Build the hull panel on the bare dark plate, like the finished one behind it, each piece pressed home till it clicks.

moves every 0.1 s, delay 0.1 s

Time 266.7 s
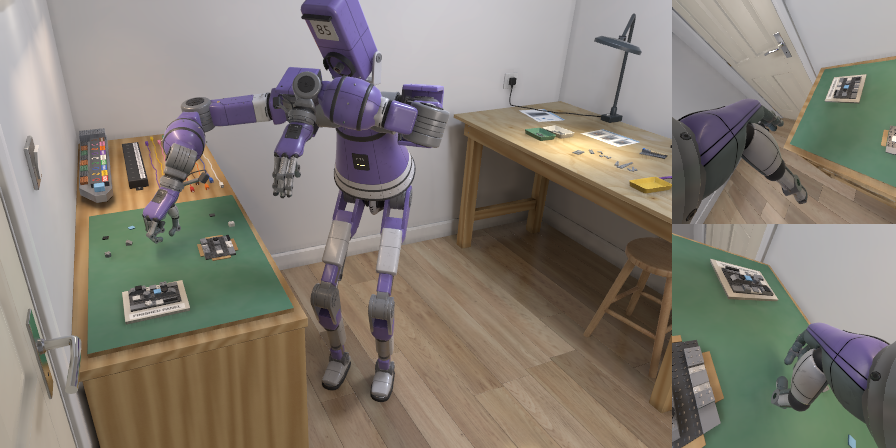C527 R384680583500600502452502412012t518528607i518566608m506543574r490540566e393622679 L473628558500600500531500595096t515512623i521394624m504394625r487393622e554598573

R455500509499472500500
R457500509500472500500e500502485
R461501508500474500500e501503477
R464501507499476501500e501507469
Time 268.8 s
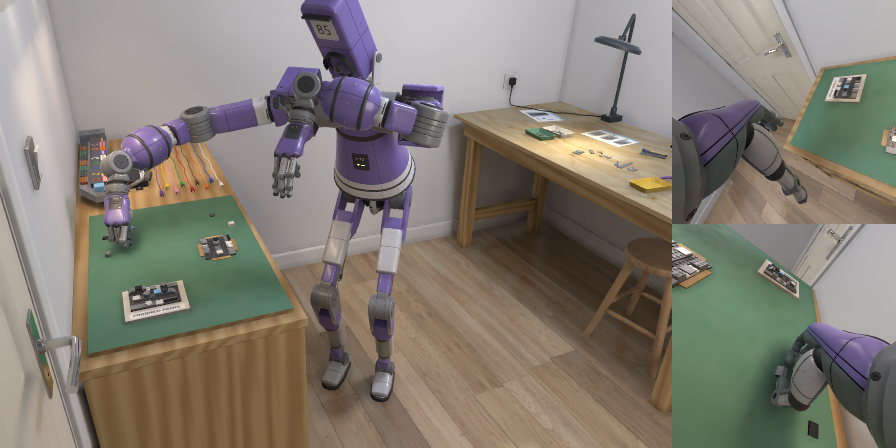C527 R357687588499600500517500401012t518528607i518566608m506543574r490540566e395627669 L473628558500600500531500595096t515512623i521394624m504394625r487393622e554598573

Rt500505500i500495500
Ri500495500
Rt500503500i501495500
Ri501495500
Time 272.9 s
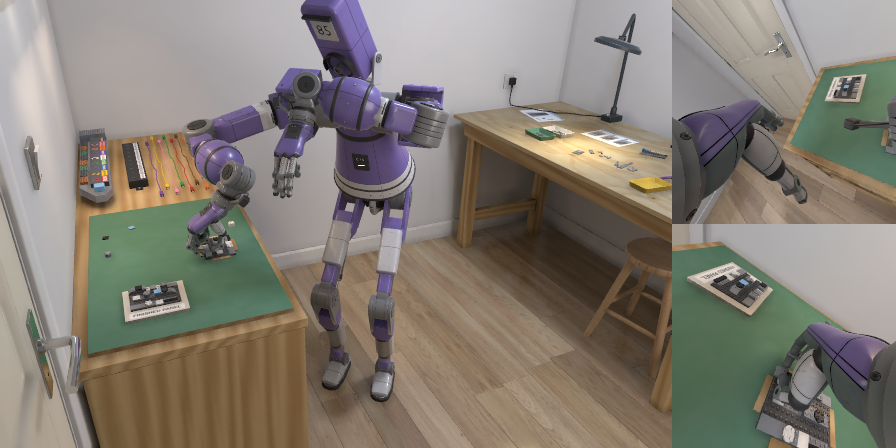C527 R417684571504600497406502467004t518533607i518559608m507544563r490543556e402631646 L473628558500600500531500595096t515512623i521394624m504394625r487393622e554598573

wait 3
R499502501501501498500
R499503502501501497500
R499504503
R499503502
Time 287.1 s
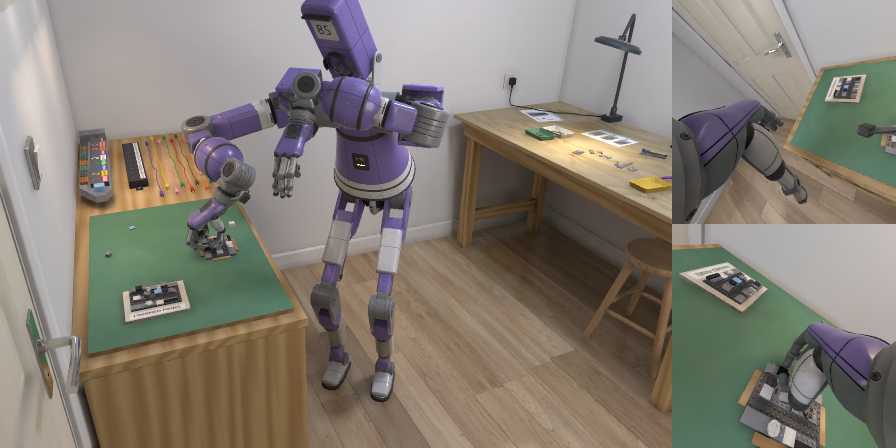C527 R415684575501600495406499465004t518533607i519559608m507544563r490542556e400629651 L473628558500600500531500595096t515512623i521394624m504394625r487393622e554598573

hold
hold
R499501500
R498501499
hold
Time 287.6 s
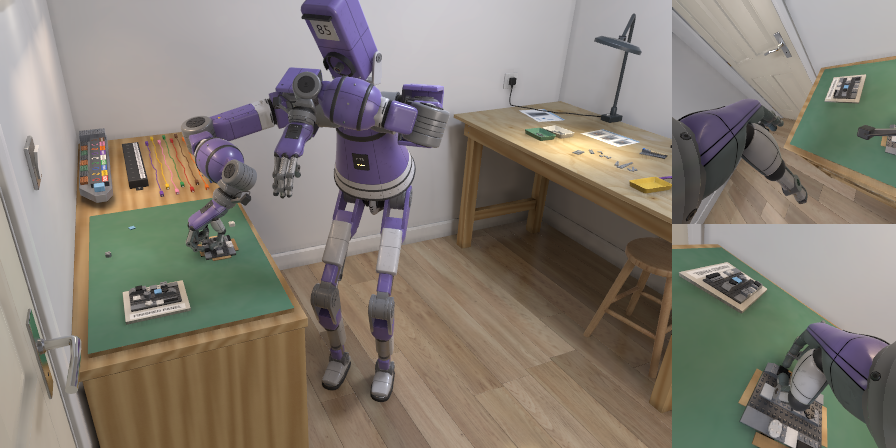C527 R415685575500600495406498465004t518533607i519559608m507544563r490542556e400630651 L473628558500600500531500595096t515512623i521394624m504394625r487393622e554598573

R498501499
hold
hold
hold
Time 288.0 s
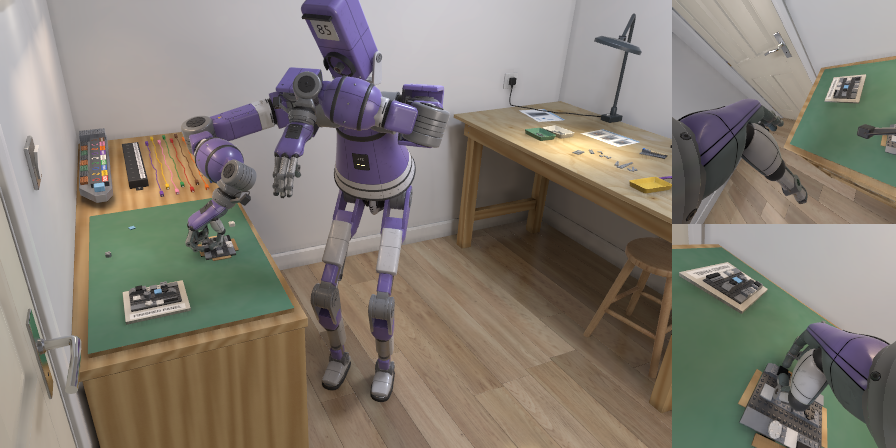C527 R415685575500600495406498465004t518532607i519559608m507544563r490542556e400630651 L473628559500600500531500595096t515512623i521394624m504394625r487393622e554598573

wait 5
R497501499
hold
hold
hold
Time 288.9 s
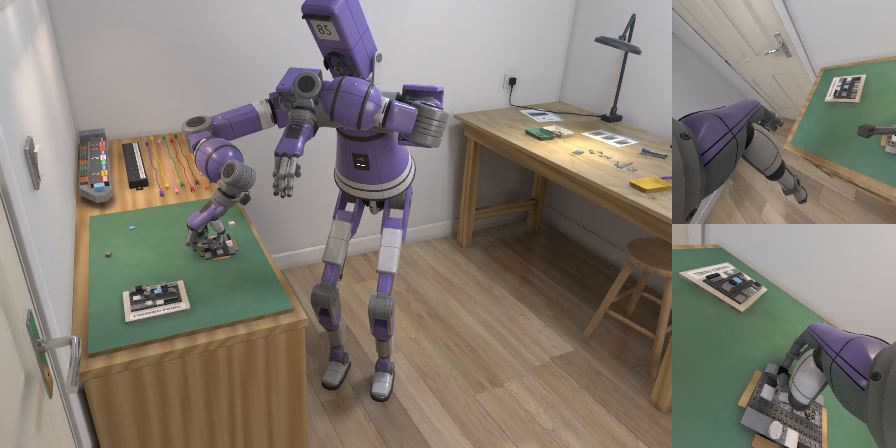C527 R415685575500600495406498465005t518532607i519558608m507544563r490542556e400630651 L473628559500600500531500595096t515512623i521394624m504394625r487393622e554598573

hold
hold
R499503500t501509496i501491495m500500501r500500501
R499504500i501492495
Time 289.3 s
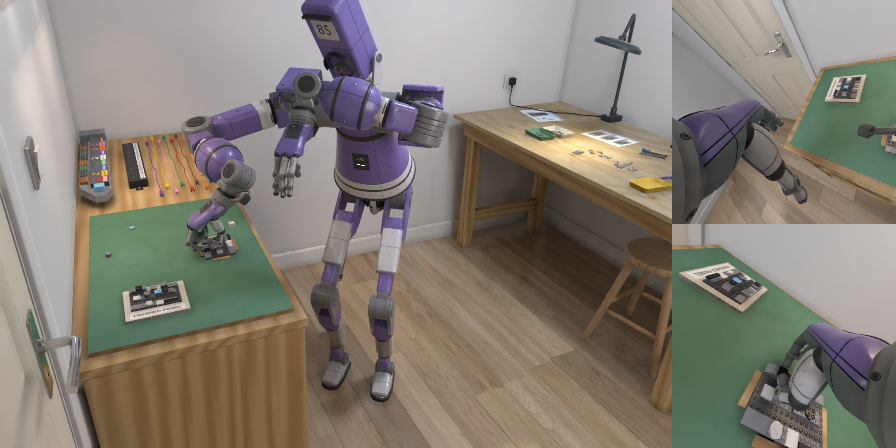C527 R415685575500600495406498465005t518532607i519559608m507544563r490542556e400630651 L473628559500600500531500595096t515512623i521394624m504394625r487393622e554598573

R500503500t500503499i500497499m500501500r500501500
R500502500t500499500i501500500m500500499r500500499
R499499500503500500500t500498500i500501500
R499497499506500500500t500503499i500497499m500499511r500497510
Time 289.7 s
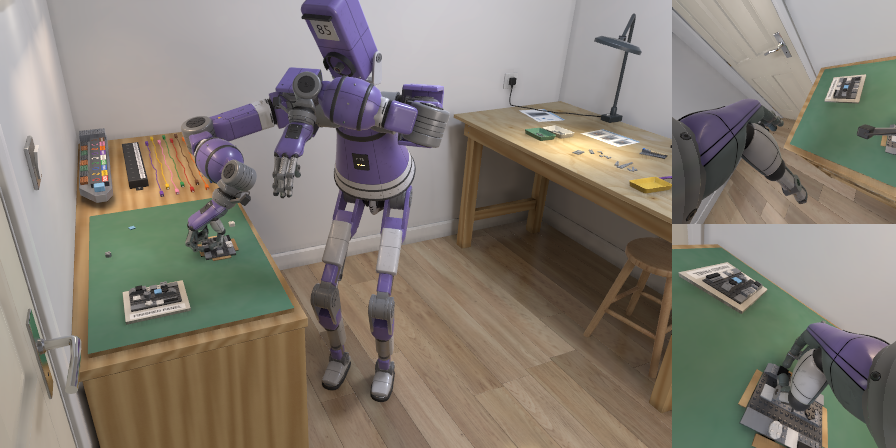C527 R415685575500600495406498465005t518532607i519559608m507545563r490543556e400630651 L473628558500600500531500595096t515512623i521394624m504394625r487393622e554598573

R500496499t500506498i500495498m500499510r500498509
Rm500500506r500500505
Rt500500501i500499501m499500503r500500503
Rt500502501i500497501
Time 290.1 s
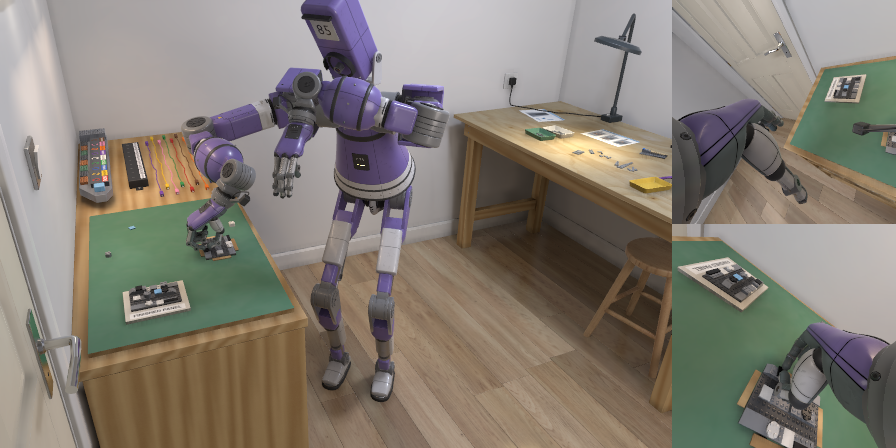C527 R415684575500600500406500465000t518537605i519554606m507543572r490541564e400629649 L473628558500600500531500595096t515512623i521394624m504394625r487393622e554598573

Ri500496501
Rt500504500
Rt500504500
Rt500504500
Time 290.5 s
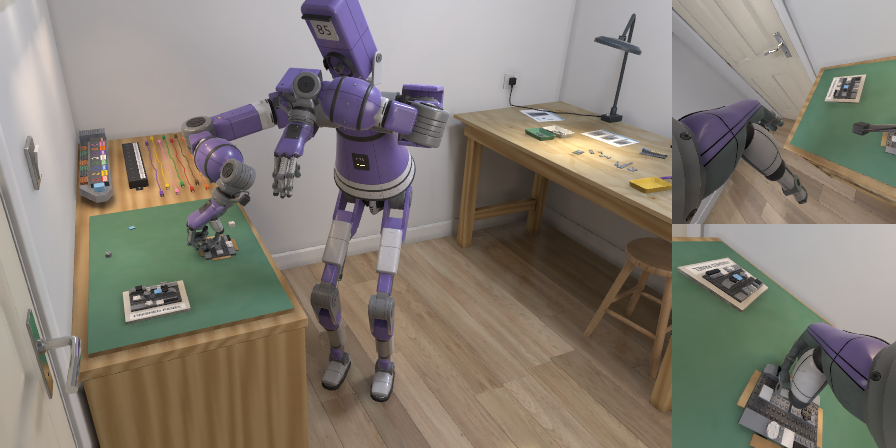C527 R415684575500600500406500465000t518539606i519552608m506543574r490540566e400629649 L473628558500600500531500595096t515512623i521394624m504394625r487393622e554598573

R503501502t500501499i500498499
R505503504t500502498i501496498m500500498r500500497
R505508503m500500497
R503513502m500500497r500500497
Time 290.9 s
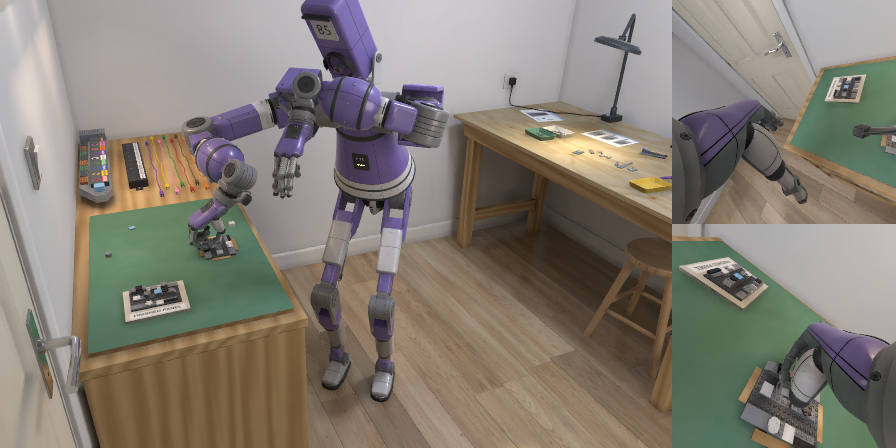C527 R416684575499600500406499465000t517540606i519551608m506543573r490540565e400630649 L473628558500600500531500595096t515512623i521394624m504394625r487393622e554598573

R503517501501500499500m500500497r500501498
R503521502t501507497i501493498m500501498r500501498
R503521502t502513494i502489495m500500498r500501498
Rt502515493i502487494m500500497r500500497
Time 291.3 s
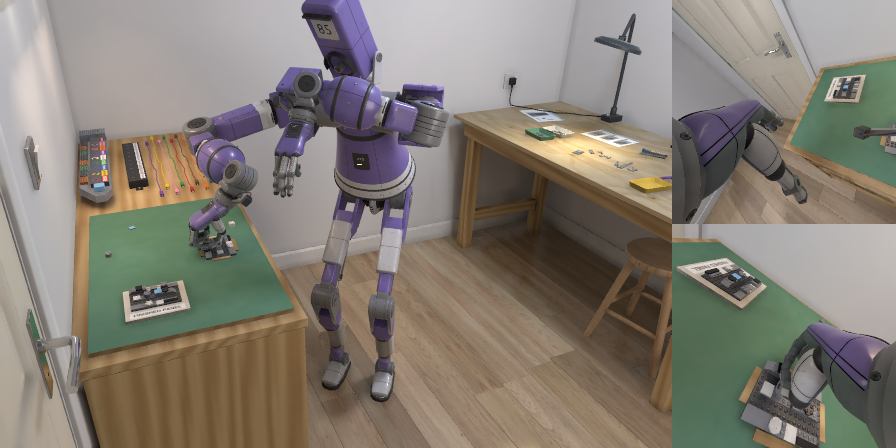C527 R415685576499600497406498466000t518540604i520551605m506543569r490541562e400630649 L473628559500600500531500595096t515512623i521394624m504394625r487393622e554598573

Rr500501497
Rm500500497
R503519502r500500498
R503508501t501510496i501492497m500500501r500499501
R503497501t501502500i500501501m500500505r500499505e500494497
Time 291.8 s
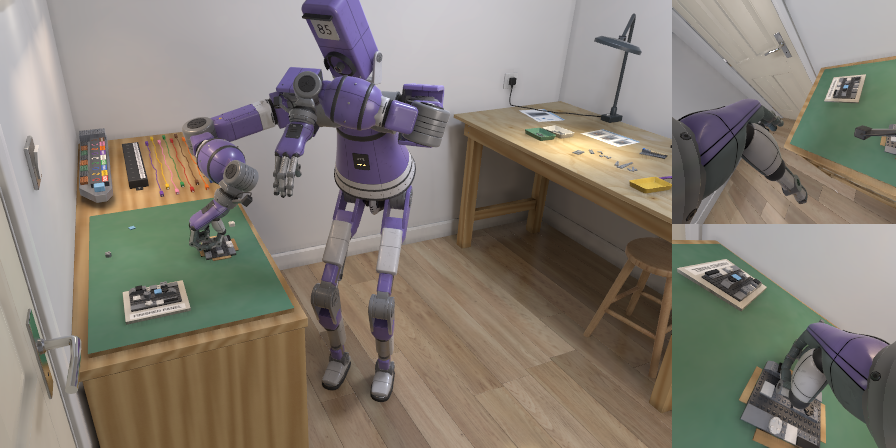C527 R416685575499600497406498466000t518540604i520551605m506543566r490542558e400631650 L473628559500600500531500595096t515512623i521394624m504394625r487393622e554598573

R503492502t500490502i498512502m500500506r500498507
R501488502t500488502i498515502m500500506r500500506
R499488504t499489503m500500502r500500503
R498488505t500495500i499505500m500500502
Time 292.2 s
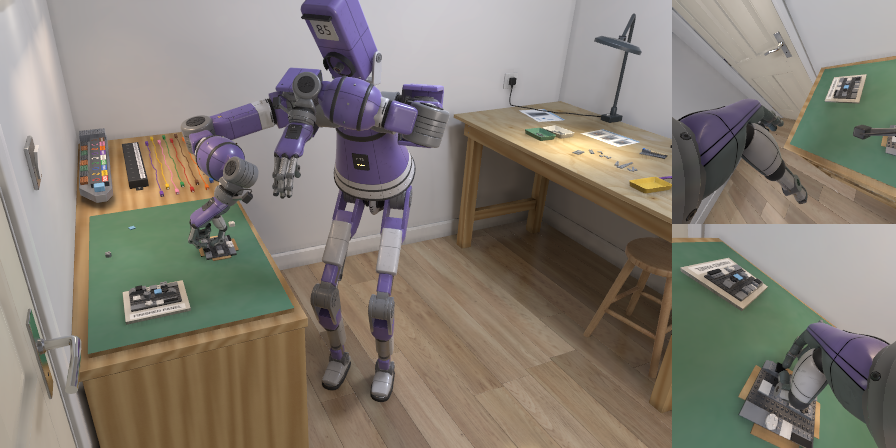C527 R416682576500600500406500465004t518533606i519561607m506543572r490540565e400629649 L473628558500600500531500595096t515512623i521394624m504394625r487393622e554598573

R497490506
R497493506t500499499
R498496504m500501501
hold
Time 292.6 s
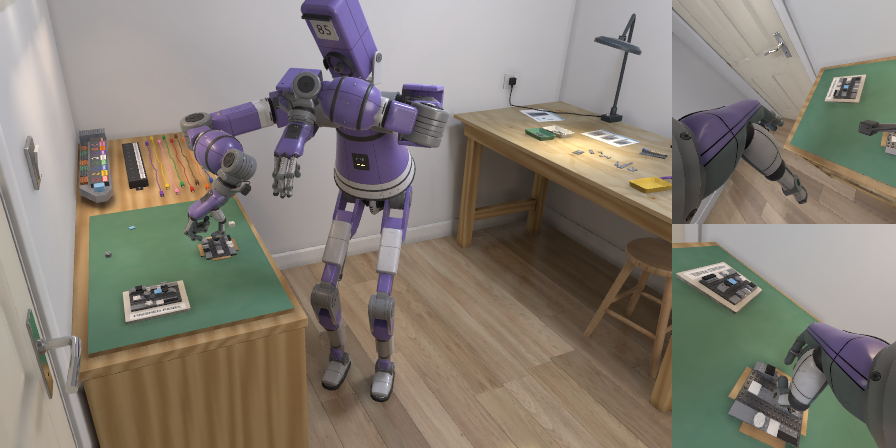C527 R415678579500600500406500465011t518528606i518566607m506543574r490540566e399627652 L473628558500600500531500595096t515512623i521394624m504394625r487393622e554597573

hold
hold
hold
R500505496500496500500t500501500
R499509492500493500500t500503499i500497499m500500498r500500499
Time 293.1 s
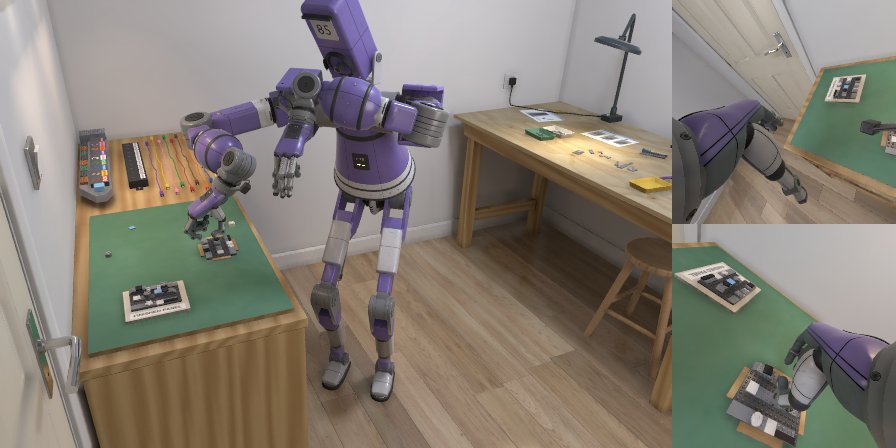C527 R415678579500600500406500465012t517528606i518566607m506544574r490540566e399627652 L473628558500600500531500595096t515512623i521394624m504394625r487393622e554597573

R498511490500492500500t500501500i500499500m500499500r500500501
R498511490500492500500t500502499i500498499m500500499r500500499
R499510494t500500501i500499501m500500501r500500501
R500510498t500501500i500498500r500500499
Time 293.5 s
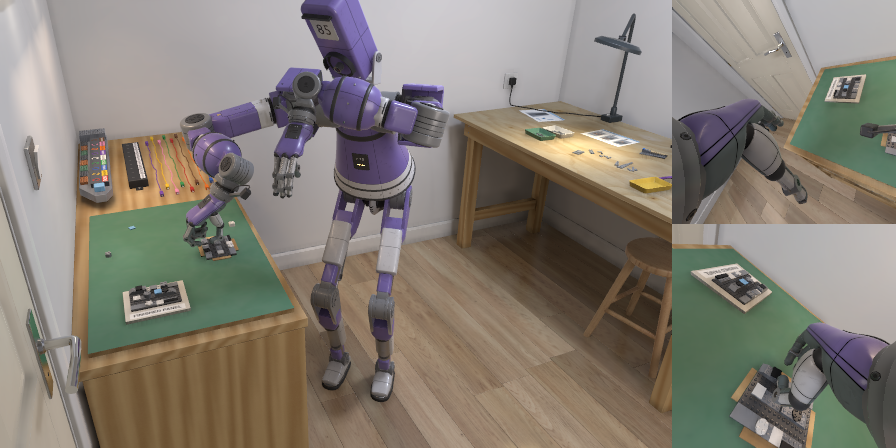C527 R415682575500600501410500456009t517530606i518565607m506543574r490540566e399628652 L473628558500600500531500595096t515512623i521394624m504394625r487393622e554597573

R500508500t501503499i501496499m500500498r500500497
R500506500t500499500i500500501m500500501r500500501
Rt500499501i500501501m500500501r500500502
Rr500500502
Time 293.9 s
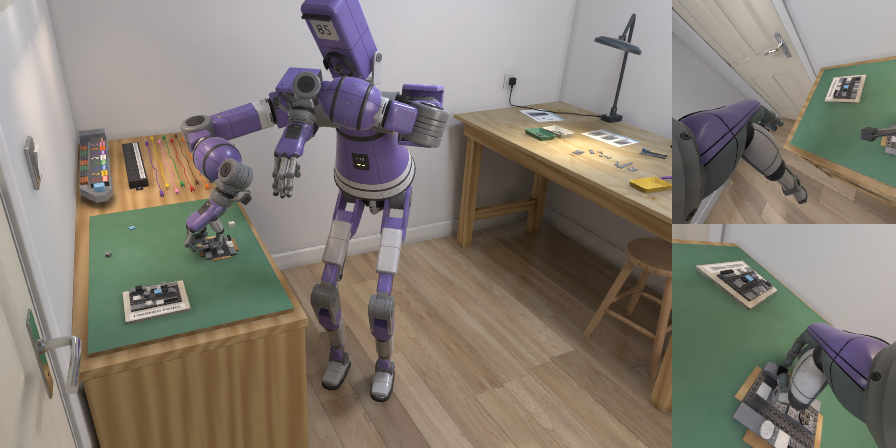C527 R415685575500600500411500455006t518532605i518562607m506543573r490540564e399629652 L473628558500600500531500595096t515512623i521394624m504394625r487393622e554597573

Rt500502501i500497500
Rt500505500i500495500
Ri501495500
Ri501495500
